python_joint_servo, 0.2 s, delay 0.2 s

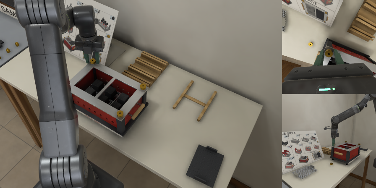R joints -39 41 80 0 59 -169, 509 284 155, 0 0 -100, 47 -88 0, 33. Torso joints 533. Base. Camera -95 -343 984, 53 33 -78, 55 -84 2
arm.servo_j([-0.687, 0.717, 1.402, -0.001, 1.027, -2.948])
arm.gripper.move(0.033)
torso.move(0.533)
base.move(0.000, 0.000, 0.000)

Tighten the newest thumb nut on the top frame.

arm.servo_j([-0.686, 0.717, 1.402, -0.001, 1.024, -2.601])
arm.gripper.move(0.000)
